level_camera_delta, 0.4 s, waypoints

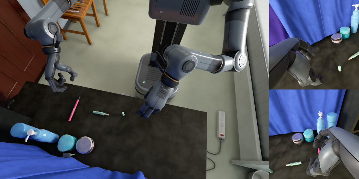R -272 538 279, 56 77 -31, -59 10 -80, 15, tips 18 24 107, 26 69 108, 6 44 73, -13 40 66. L 35 550 197, -35 94 3, 34 9 94, 55, tips 17 -11 123, 27 -83 125, 6 -83 124, -13 -40 67. Camera 1462, 0 90 43, 100 0 0

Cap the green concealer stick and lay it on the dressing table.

R512594443517482503508t499494501i500505502m500500501r500500500 L405581505493524460501t500500500i500500500m500500500r500500500
